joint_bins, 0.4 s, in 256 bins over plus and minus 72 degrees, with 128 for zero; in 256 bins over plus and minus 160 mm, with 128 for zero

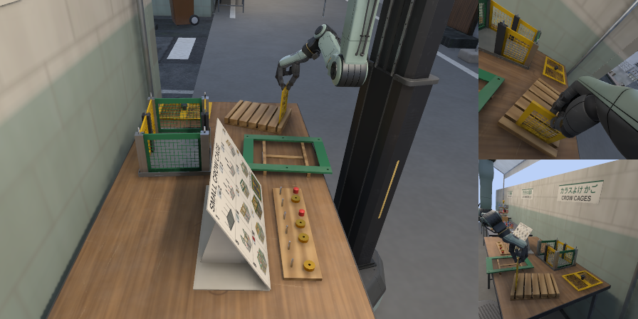R joints 104 -8 109 37 -85 -67, 122 -374 186, 4 -3 -100, 82 -57 5, 0, tips 20 44 148, 31 63 150, 8 64 149, -13 49 71. Torso joints 835. Base. Camera 722 952 737, -24 -80 -55, -96 27 3

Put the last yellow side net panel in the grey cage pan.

119 125 148 126 117 142 0 128 128 128 128 128 128 128 128 128 128 129 125 128 128 128 128
